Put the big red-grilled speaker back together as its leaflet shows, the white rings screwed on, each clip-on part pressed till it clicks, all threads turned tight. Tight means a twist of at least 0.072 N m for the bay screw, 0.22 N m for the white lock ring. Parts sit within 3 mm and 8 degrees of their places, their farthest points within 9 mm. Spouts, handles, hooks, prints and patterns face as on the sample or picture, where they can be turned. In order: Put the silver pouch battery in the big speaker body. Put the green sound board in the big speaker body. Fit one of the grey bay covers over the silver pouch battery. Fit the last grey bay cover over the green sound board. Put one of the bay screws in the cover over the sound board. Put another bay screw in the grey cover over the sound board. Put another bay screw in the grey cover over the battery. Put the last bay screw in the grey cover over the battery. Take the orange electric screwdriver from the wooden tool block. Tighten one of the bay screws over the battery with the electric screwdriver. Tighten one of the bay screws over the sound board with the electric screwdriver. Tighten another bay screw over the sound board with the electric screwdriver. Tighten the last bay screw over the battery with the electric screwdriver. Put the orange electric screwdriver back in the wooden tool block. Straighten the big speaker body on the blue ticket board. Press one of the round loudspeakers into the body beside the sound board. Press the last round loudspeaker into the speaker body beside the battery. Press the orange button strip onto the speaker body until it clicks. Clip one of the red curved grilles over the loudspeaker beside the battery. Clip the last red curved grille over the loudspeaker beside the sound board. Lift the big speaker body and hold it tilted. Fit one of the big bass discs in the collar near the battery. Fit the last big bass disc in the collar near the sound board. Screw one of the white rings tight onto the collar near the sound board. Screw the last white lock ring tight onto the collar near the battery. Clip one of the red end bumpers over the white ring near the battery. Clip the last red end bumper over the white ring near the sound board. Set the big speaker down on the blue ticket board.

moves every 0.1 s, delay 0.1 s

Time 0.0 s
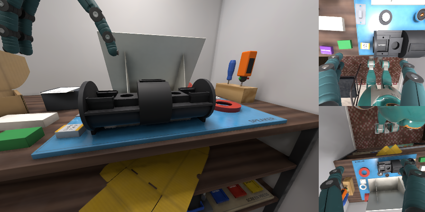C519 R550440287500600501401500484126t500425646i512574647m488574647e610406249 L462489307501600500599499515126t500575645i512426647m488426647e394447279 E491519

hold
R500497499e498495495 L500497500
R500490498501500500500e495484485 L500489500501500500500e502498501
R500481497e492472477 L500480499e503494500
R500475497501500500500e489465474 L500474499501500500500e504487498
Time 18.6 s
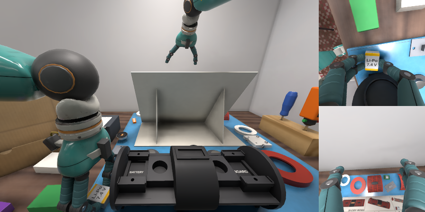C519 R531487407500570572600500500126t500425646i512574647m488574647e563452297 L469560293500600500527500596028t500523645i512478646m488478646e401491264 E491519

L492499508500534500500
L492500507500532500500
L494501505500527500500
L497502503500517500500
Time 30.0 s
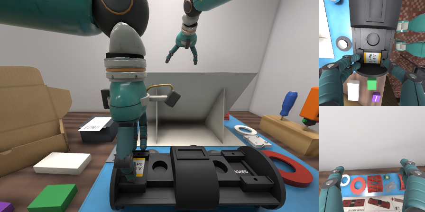C519 R531487407500570572600500500126t500425646i512574647m488574647e563452297 L490539296501600500500500400053t500536646i512465646m488466647e418472276 E491519

L500489500
L499482500
L496477499
L483478496
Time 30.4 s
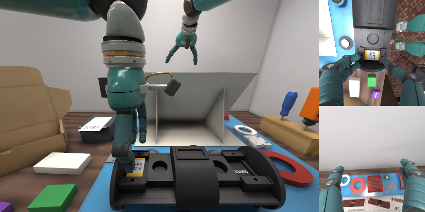C519 R531487407500570572600500500126t500425646i512574647m488574647e563452297 L489533296501600500500500400053t500536646i512465646m488466647e417470275 E491519

L469483493
L457490490e462489480
L451495488
L449496487500500501500
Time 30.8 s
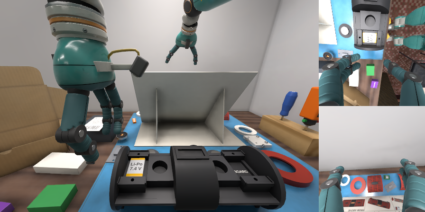C519 R531487407500570572600500500126t500425646i512574647m488574647e563452297 L472526292501600500500500400053t500536646i512465646m488466647e401464267 E491519

L449496487
L450496488
L450496488
L450496488
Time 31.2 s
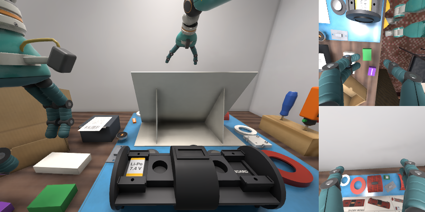C519 R531487407500570572600500500126t500425646i512574647m488574647e563452297 L449524287501600500500500400053t500536646i512465646m488466647e383461250 E491519

L452497488
L460497490e481490464
L468497493
L478498495
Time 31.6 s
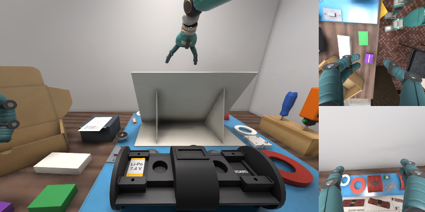C519 R531487407500569572600500500126t500425646i512574647m488574647e563452297 L431523283501600500500500400053t500536646i512465646m488466647e374458234 E491519

L486500497
L494499499
hold
hold
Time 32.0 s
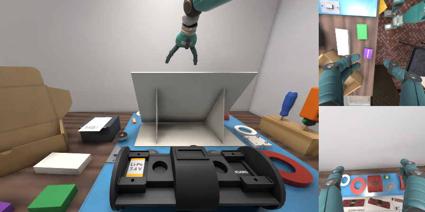C519 R531487407500570572600500500126t500425646i512574647m488574647e563452297 L427523282500600500500500400053t500536646i512465646m488466647e372457230 E491519

hold
hold
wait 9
Re499494499
hold
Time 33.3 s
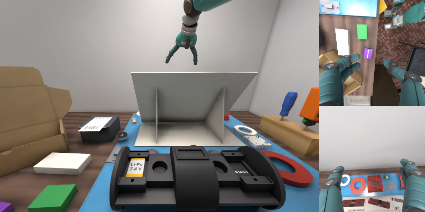C519 R531488407500570572600500500126t500425646i512574647m488574647e562451297 L427523282500600500500500400053t500536646i512465646m488466647e372457231 E491519

Re497491498
Re495489497
hold
Re495493498
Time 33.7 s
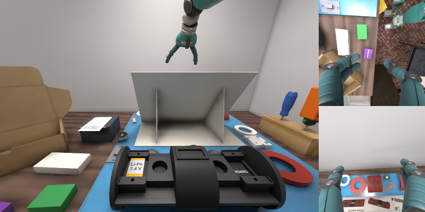C519 R531487407500570572600500500126t500425646i512574647m488574647e561448296 L427523282500600500500500400053t500536646i512465646m488466647e372457231 E491519

hold
hold
hold
hold
B499499505
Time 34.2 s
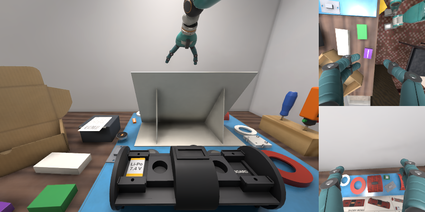C519 R531487407500570572600500500126t500425646i512574647m488574647e560446296 L427523282500600500500500400053t500536646i512465646m488466647e372457231 E491519

B498497514
R500500499 B497495524
B495493534
B494491544
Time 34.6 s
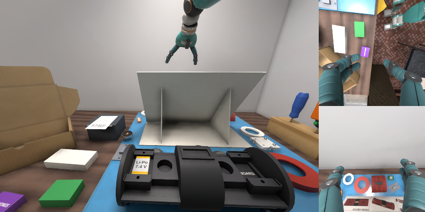C519 R531487407500570572600500500126t500425646i512574647m488574647e560446296 L427523282500600500500500400053t500536646i512465646m488466647e372457231 E491519

B493489553
B492488560
B491486566
B490485571
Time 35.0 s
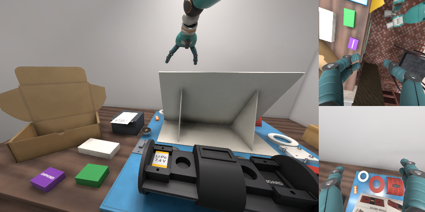C519 R531487407500570572600500500126t500425646i512574647m488574647e560446296 L427523282500600500500500400053t500536646i512465646m488466647e372457231 E491519

B490484575
B490484577
B490484579
B490484578
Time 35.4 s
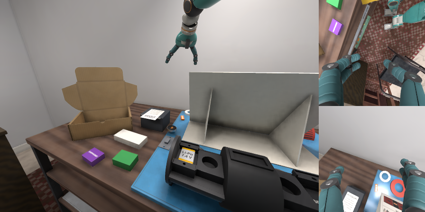C519 R531487407500570572600500500126t500425646i512574647m488574647e560446296 L427523282500600500500500400053t500536646i512465646m488466647e372457231 E491519

B490484576
B490485572
B491486568
B492487562
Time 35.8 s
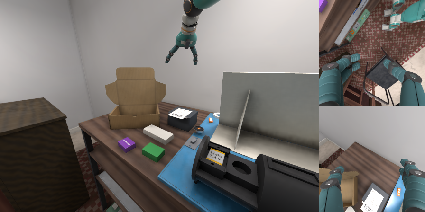C519 R531487407500570572600500500126t500425646i512574647m488574647e560446296 L427523282500600500500500400053t500536646i512465646m488466647e372457231 E491519

B493488554
B494490545
B495493536
B496495527
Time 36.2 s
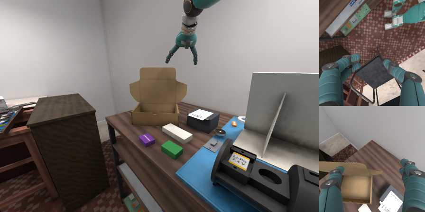C519 R531487407500570572600500500126t500425646i512574647m488574647e561446295 L427523282500600500500500400053t500536646i512465646m488466647e372457233 E491519

B498497517
hold
hold
hold
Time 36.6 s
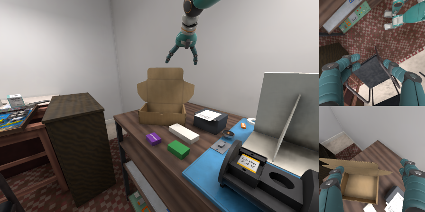C519 R531487407500570572600500500126t500425646i512574647m488574647e560446296 L427523282500600500500500400053t500536646i512465646m488466647e372457231 E491519

hold
hold
R507501496499503502500t500508500i500492500m500492500
R515503492498505505500t500512500i500488500m500488500
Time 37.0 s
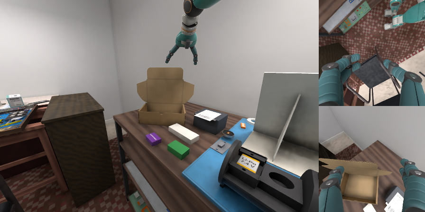C519 R531487407500570572600500499126t500425646i512573647m488573647e560446296 L427523282500600500500500400053t500536646i512465646m488466647e372457231 E491519

R520503489497507507500t500511500i500489500m500489500
R524504485496509508500t500509499i500490499m500490499
R532506480495512510500t500507500i500489500m500489500
R540507476494515512500t500506500i500489500m500489500
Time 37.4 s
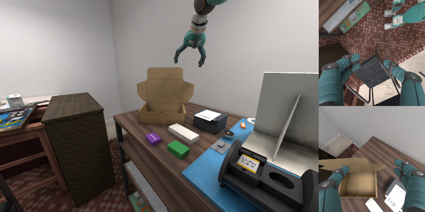C519 R543490399501574568598513484098t500441646i512556647m488556647e575439293 L427523282500600500500500400053t500536646i512465646m488466647e372457231 E491519

R546508473493517514500t500506500i500488500m500488500
R547508472493518514500t500507500i500489497m500489497
R547509472493519513500t500507500i500489492m500489492
R547508472493519513500t500508499i500487485m500487485
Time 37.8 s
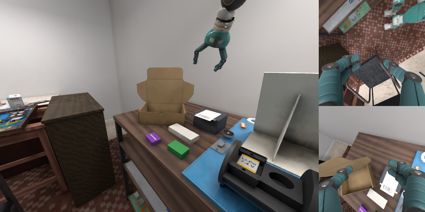C519 R563493387502580560585530457076t500448646i512541644m488541644e593435285 L427523282500600500500500400053t500536646i512465646m488466647e372457231 E491519

R547508472493520513500t500509497i500488487m500488487e534495479
R547509472493520512500t500509494i500489492m500489492e531497479
R547509472493520512500t500509490i500490497m500490497e530500479
R547508472493520511500t500512487i500494499m500494499
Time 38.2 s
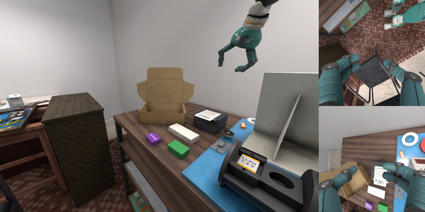C519 R584497374502586551561539431049t500460640i512527631m488527631e608433275 L427523282500600500500500400053t500536646i512465646m488466647e372457231 E491519

R547508472493521510500t500511490i500495500m500495500
R547509472493521510500t500508494i500497500m500497500
R546509472493521510500t500506498e526511479
R547508472493522509500t500505500
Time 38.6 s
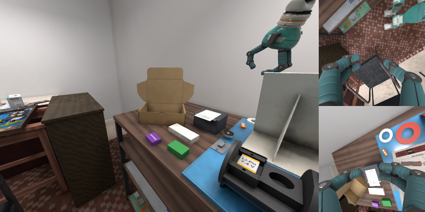C519 R603501363503591542533539414034t500471630i512522631m488522631e617435268 L427523282500600500500500400053t500536646i512465646m488466647e372457231 E491519

R548508472494522508500t500505500
R547507472494522507500t500504500
R547509472493523507500
R547510473493523506500
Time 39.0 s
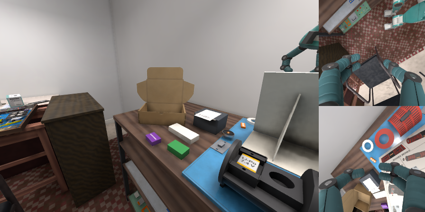C519 R623504350504595532497532405028t500477630i512522631m488522631e626439258 L427522282500600500500500400053t500536646i512465646m488466647e372457231 E491519

R547510473494523505500
R547509472494523505500
R547508472494523505500
R547508472494523504500
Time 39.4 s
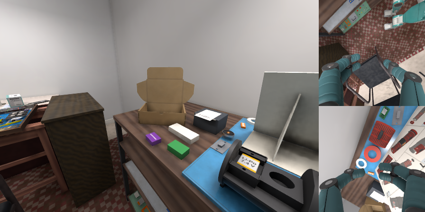C519 R647509336505598521457521412027t500477630i512522631m488522631e632443250 L427522282500600500500500400053t500536646i512465646m488466647e372457231 E491519

R547509473494523503500
R547509473494523502500
R547509473494523502500
R544510474495522501500
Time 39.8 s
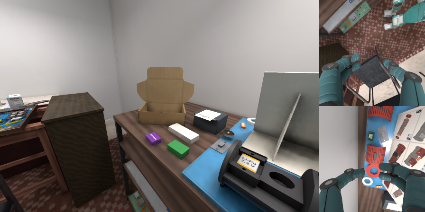C519 R666513324506599511431512428027t500477630i512522631m488522631e633445249 L427522282500600500500500400053t500536646i512465646m488466647e372457231 E491519

R535518481496517500500
R524526488497511500500
R513531495498505500500
R505533500500502500500
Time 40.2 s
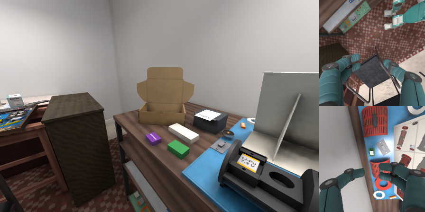C519 R679523316506600504416507446027t500477630i512522631m488522631e633451255 L427522282500600500500500400053t500536646i512465646m488466647e372457231 E491519

R502535502
R502535502
R502534502
R502534502
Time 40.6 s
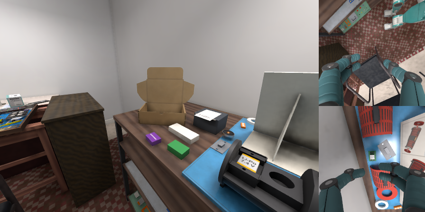C519 R680539317506600504416507446027t500477630i512522631m488522631e632458259 L427522282500600500500500400053t500536646i512465646m488466647e372457231 E491519

R502533501
R502531501
R501524501
R501515501
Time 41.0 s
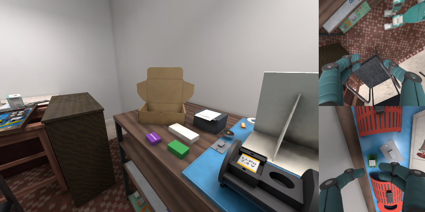C519 R681552318506600504416508446027t500477630i512522631m488522631e630468263 L427522282500600500500500400053t500536646i512465646m488466647e372457231 E491519

R501507500
hold
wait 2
R499503502500499500500
R498506503
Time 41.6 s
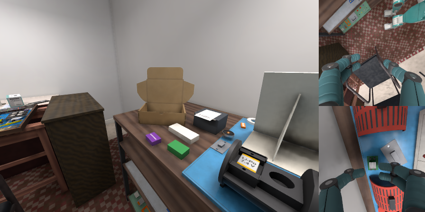C519 R681554318506600505416508446027t500477630i512522631m488522631e630470264 L427522282500600500500500400053t500536646i512465646m488466647e372457231 E491519

R498510503500499500500
R499512502500499500500
R499514501
R500512500
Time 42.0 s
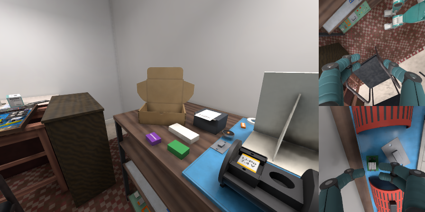C519 R681558319506600504417507444027t500477630i512522631m488522631e629473265 L427522282500600500500500400053t500536646i512465646m488466647e372457231 E491519

R500510500
R500508500
hold
R500501500
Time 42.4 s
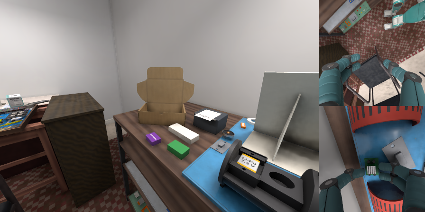C519 R681563319506600504417507444027t500477630i512522631m488522631e628478266 L427522282500600500500500400053t500536646i512465646m488466647e372457231 E491519

hold
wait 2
R501501500
R501502500
hold
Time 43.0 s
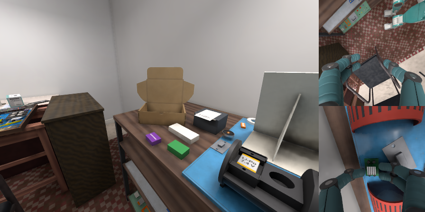C519 R681563319506600504417508444027t500477630i512522631m488522631e628479267 L427522282500600500500500400053t500536646i512465646m488466647e372457231 E491519

hold
R500500500
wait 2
Rt500504500i500495500m500495500
hold
Ri500495500m500495500
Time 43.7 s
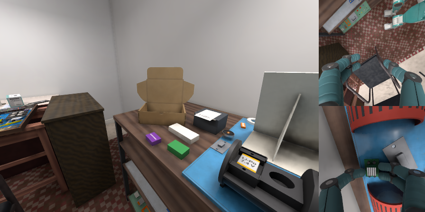C519 R681563319506600504417507444021t500480630i512519631m488519631e628479267 L427522282500600500500500400053t500536646i512465646m488466647e372457231 E491519

Rt500503500i500495500m500495500
Rt500503500i500495500m500495500
Rt500503500i500495500m500495500
Rt500499499i500499499m500499499
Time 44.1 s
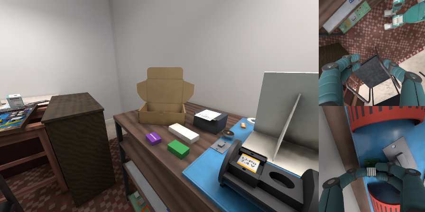C519 R681563319506600504417508444015t500482630i512514631m488514631e628479267 L427522282500600500500500400053t500536646i512465646m488466647e372457231 E491519

R500501500t500501498i500498498m500498498
R500502500t500503498
Rt500504498i500497499m500497499
R500501500
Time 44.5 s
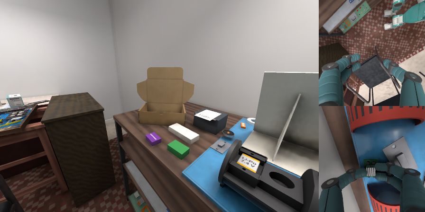C519 R681564319506600504417508444014t500482629i512514630m488514630e628479267 L427522282500600500500500400053t500536646i512465646m488466647e372457231 E491519

R500502500t500503499
hold
hold
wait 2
R499496500
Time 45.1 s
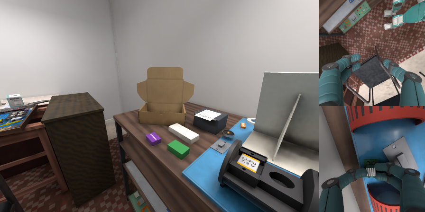C519 R681564319506600505417508444014t500482629i512513630m488513630e628480267 L427523282500600500500500400053t500536646i512465646m488466647e372457231 E491519

R499489500
R499479499
R498473498
R498470498
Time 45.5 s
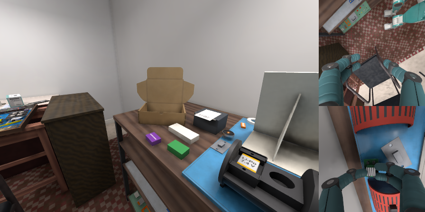C519 R680556319506600505417508444014t500482629i512513631m488513631e630470264 L427522282500600500500500400053t500536646i512465646m488466647e372457231 E491519

R498470498
R498469499
R498469499
R499469498
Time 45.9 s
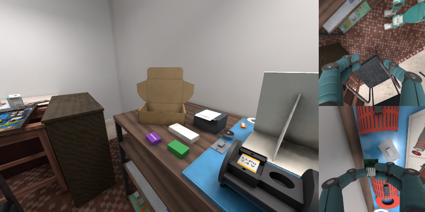C519 R679542318506600505417508444014t500482629i512513631m488513631e632460259 L427522282500600500500500400053t500536646i512465646m488466647e372457231 E491519

R498470498
R493469500
R486469503
R472473509499500500500
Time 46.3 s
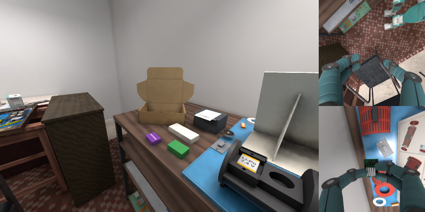C519 R676528318506600505417508444014t500482629i512513631m488513631e633452254 L427522282500600500500500400053t500536646i512465646m488466647e372457231 E491519

R459478514e498482494
R451480517499500501500
R450480517
R450482517
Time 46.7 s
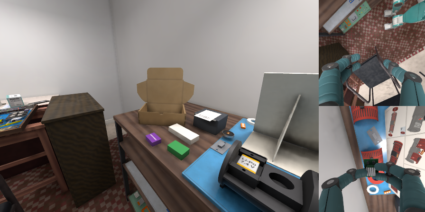C519 R656520325506600504417507444014t500482629i512513631m488513631e632446253 L427523282500600500500500400053t500536646i512465646m488466647e372457231 E491519

R450480518
R449480518499500501500
R449480517
R450480517
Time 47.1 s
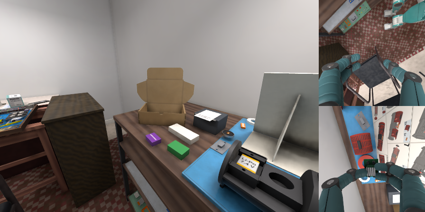C519 R634511333505600503417506445014t500482629i512513631m488513631e628442257 L427523282500600500500500400053t500536646i512465646m488466647e372457231 E491519

R451480518e483487517
R450481518499499501500
R450481518
R450480517
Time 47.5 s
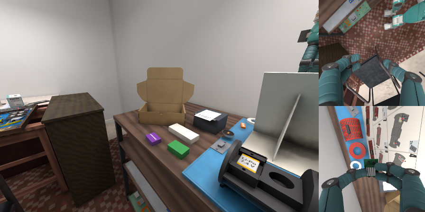C519 R612502341504600502417505444014t500482629i512513631m488513631e620437266 L427523282500600500500500400053t500536646i512465646m488466647e372457231 E491519

R450480517500500501500
R450480517
R450481518499500501500
R450481518
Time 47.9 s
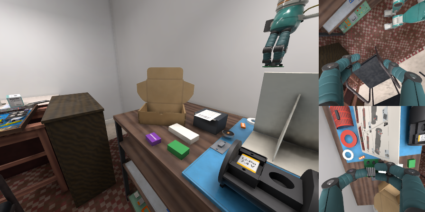C519 R589493349503600502417504444014t500482629i512513631m488513631e607434276 L427523282500600500500500400053t500536646i512465646m488466647e372457231 E491519

R450481517e462492520
R449484512e463492517
R450490504500500501500e470494512
R459505486
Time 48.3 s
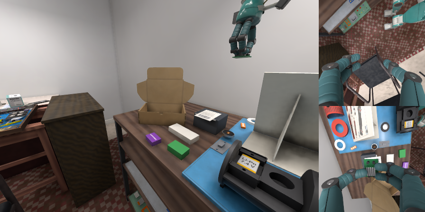C519 R567487354503600501417503444014t500482629i512513631m488513631e592431283 L427523282500600500500500400053t500536646i512465646m488466647e372457231 E491519

R469519468
R477527458
R479528456499500501500
R480529456
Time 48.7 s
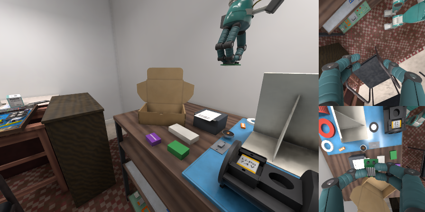C519 R554497338502600501417502444014t500482629i512513631m488513631e598429278 L427523282500600500500500400053t500536646i512465646m488466647e372457231 E491519

R480530457
R480529457
R480529456499500501500e502497497
R480529456
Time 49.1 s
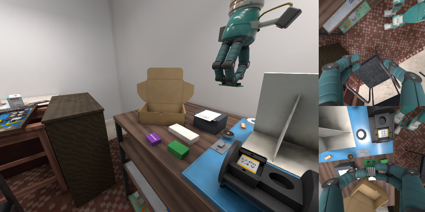C519 R545510318501600501417501444014t500482629i512513631m488513631e602428276 L427523282500600500500500400053t500536646i512465646m488466647e372457231 E491519

R480528458
R482525463499500501500
R486521470
R491514479
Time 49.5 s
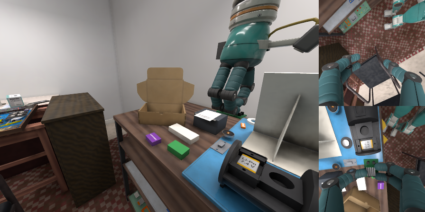C519 R537521302500600500417500444014t500482629i512513631m488513631e599428278 L427523282500600500500500400053t500536646i512465646m488466647e372457231 E491519

R494508487
R497504494
hold
hold
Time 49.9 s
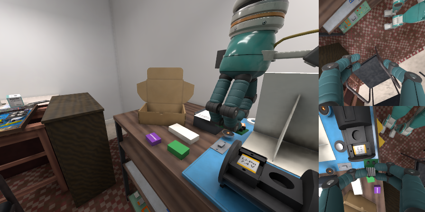C519 R536523298500600500417500444014t500482629i512513631m488513631e598428279 L427523282500600500500500400053t500536646i512465646m488466647e372457231 E491519

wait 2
B500500499
B500500494
B498500484
B497500472
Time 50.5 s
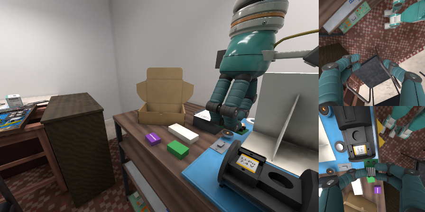C519 R536523298500600500417500444014t500482629i512513631m488513631e598428278 L427523282500600500500500400053t500536646i512465646m488466647e373457232 E491519

B496500460
B495500450
B494499442
B493499435
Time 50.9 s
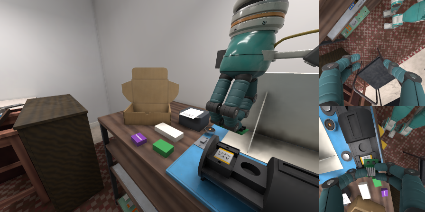C519 R536523298500600500417500444014t500482629i512513631m488513631e600428276 L427523282500600500500500400053t500536646i512465646m488466647e373457234 E491519

B493500429
B492500425
B492500423
B492500424
